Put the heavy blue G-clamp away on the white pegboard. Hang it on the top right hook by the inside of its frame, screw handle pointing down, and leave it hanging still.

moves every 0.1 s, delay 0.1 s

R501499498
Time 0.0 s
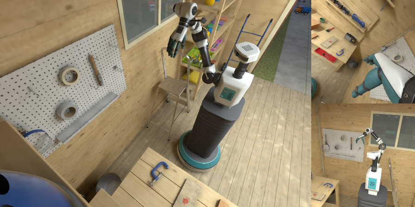C550 R533622458500600500444500417096t515488623i521606624m504606625r487607622l472604602e580626523

R501500498
R501502498e498505501
R500506498e497508500
R500510497e497513499
R500513497e498516499
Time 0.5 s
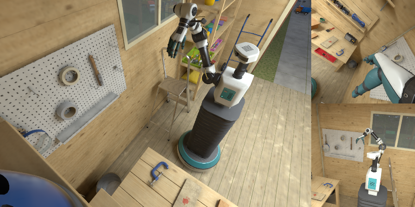C550 R533623458500600500444500417096t515488623i521606624m504606625r487607622l472604602e580627524

R500516497e498520499
R501519498e498523499
R501523498e497526500
R501526498e497528501
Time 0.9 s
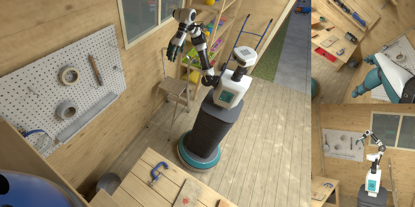C550 R533630457500600500444500417096t515488623i521606624m504606625r487607622l472604602e580634523

R500528497e496529502
R500525498e496527500
R500523498e496526499
R500521498501500500500e497525498
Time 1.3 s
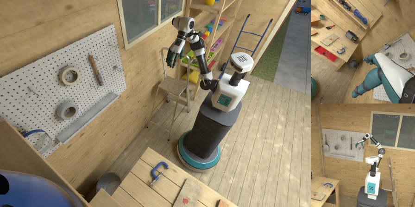C550 R533641457500600500444500417096t515488623i521606624m504606625r487607622l472604602e579645524

R501522497e497525498
R501522497e496526499
R500523498e496527500
R500521498e496526499
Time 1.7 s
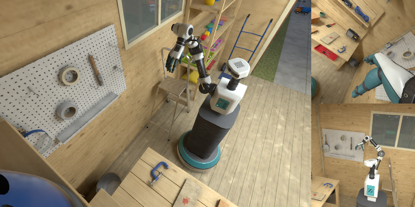C550 R533650457500600501444501417096t515488623i521606624m504606625r487607622l472604602e579654523

R500522498e496526499
R501521498e496526498
R501521498e496526498
R501522498e496527498
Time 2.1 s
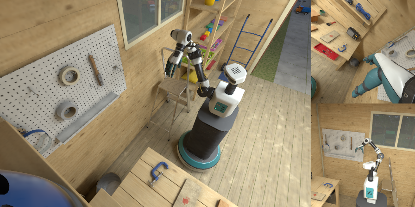C550 R533660456500600501444501417096t515488623i521606624m504606625r487607622l472604602e578664522

R500522498e496527497
R500523498e495528498
R500522498e495527498
R501522498e495527498
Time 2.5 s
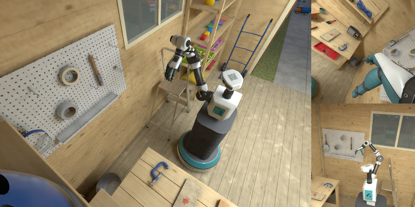C550 R532667456500600501444501417096t515488623i521606624m504606625r487607622l472604602e578674521

R501521499e496527497
R501523499e495528497
R501522499e496528496
R501523499501500499500e495529496
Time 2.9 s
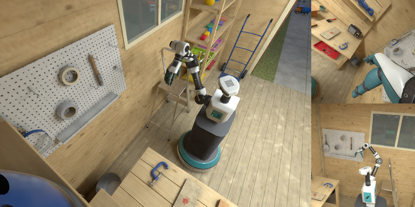C550 R532678456500600501444501417096t515488623i521606624m504606625r487607622l472604602e577685520

R501524499e495529496
R501523498e495529496
R501523499e496529496
R501522499e496529496
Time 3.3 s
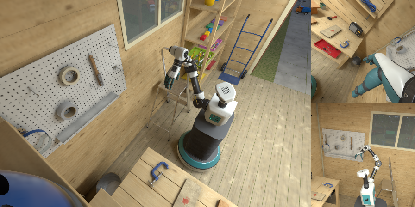C550 R532688456501600501444502417096t515488623i521606624m504606625r487607622l472604602e576695518

R500522498e495528495
R499523495501500500500e494527493
R496527491502500499500e492526490
R493530487503500498500e489526487
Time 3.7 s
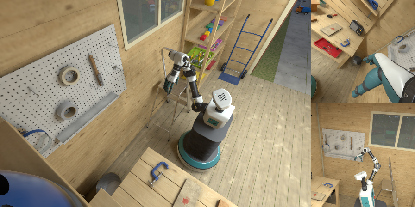C550 R532697455501600502444502417096t515488623i521606624m504606625r487607622l472604602e575706516

R489534483503500497500e487526485
R488535481504500497500e486526484
R488536481504500497500e486525483
R489536481504500498500e486526483
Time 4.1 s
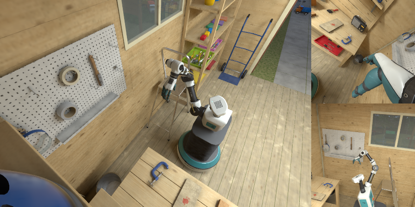C550 R527710449504600506444507418096t515488623i521606624m504606625r487607622l472604602e571716510

R489536481504500498500e486526482
R489538480504500497500e485527481
R489537481504500497500e485527480
R489535483504500497500e486527480
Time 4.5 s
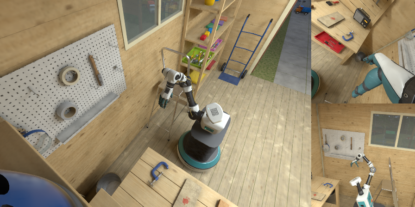C550 R523725442508599511444514418096t515488623i521606624m504606625r487607622l472604602e566725503

R491528486504500498500e489525480
R494521489e491519484
R497514493502500499500e493513491
R499508497e494507496
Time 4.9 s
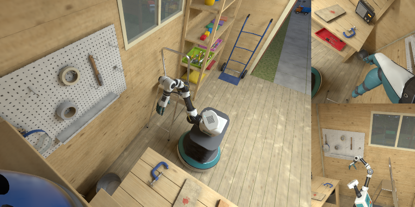C550 R519737436511598516445520419096t515488623i521606624m504606625r487607622l472604602e562735496

hold
hold
R501500499
hold
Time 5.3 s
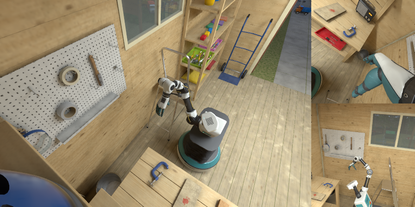C550 R518740435512598517445521419096t515488623i521606624m504606625r487607622l472604602e562736495

hold
R498504502497498501500t500504501i500496501m500496500r500496500l500497502
R495508506494495502500t500510503i500495502m500497501
R491513511490492504500t500503501i500497501m500496500
R489516511487490505500m500498500
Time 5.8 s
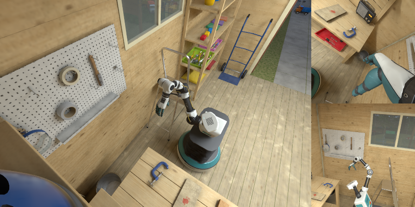C550 R517741436510598514447517417096t515492624i521602625m504604626r488603622l472602604e560739498

R489519509485489505500
R490520505485488505500
R491519502485488506500
R491518498485488507500
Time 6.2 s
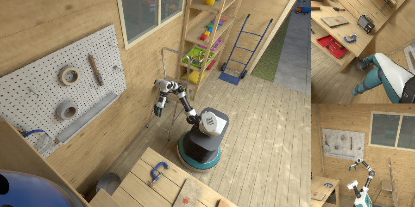C550 R512749439503600496459498409094t515492624i521602626m504602626r488603622l472601604e553753510

R492517495485488506500
R492516492485488506500
R492514488486488507500
R493512485487488507500
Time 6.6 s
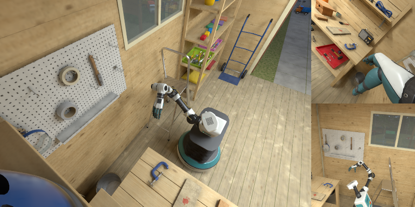C550 R508755437498597478473478406095t515492624i521601626m504602626r488603622l472601604e540773515

R493510482487489507500
R492508480488490506500
R492507478489490506500
R491505476490491505500e465542455
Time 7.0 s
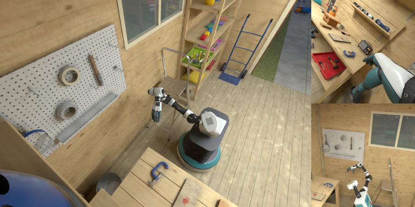C550 R505760430494591459491459409095t515492624i521601626m504602626r488603622l472601604e527791509

R491503473491492505500e474531461
R490502470491492505500e480524464
R490502467492492505500e481522457
R489501463493493504500e480522446
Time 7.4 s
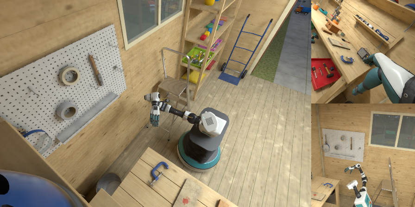C550 R500763418494584445506446416095t515492624i521601626m504602626r488603622l472601604e517804494

R489501459495494503500
R489501456496494503500
R491502453498493502500
R492503449500493502500
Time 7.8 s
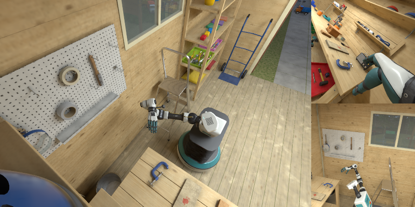C550 R495764402495579438517440422095t515492624i521601626m504602626r487603622l472601604e510811472

R494504446502494502500
R496506443504494502500
R499508443506493501500
R502511442508493502500
